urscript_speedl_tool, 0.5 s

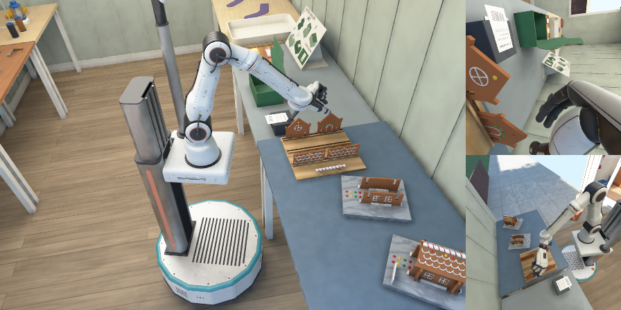R 365 1033 1414, 75 64 17, -19 -4 98, 38, tips 21 37 176, 34 96 178, 9 96 178, -14 57 94, -30 55 85. Base. Camera 1218, -5 68 73, 100 8 0

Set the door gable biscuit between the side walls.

speedl(in_tool([0.040, -0.002, 0.080, -0.01, 0.00, -0.01]), a=5)
rq_move(212)
set_thumb([0.000, 0.014, 0.000])
set_index([0.000, -0.018, 0.000])
set_middle([0.000, -0.021, 0.000])
set_ring([0.000, 0.000, 0.000])
set_little([0.000, 0.000, 0.000])
set_base([0.000, 0.000, 0.000])
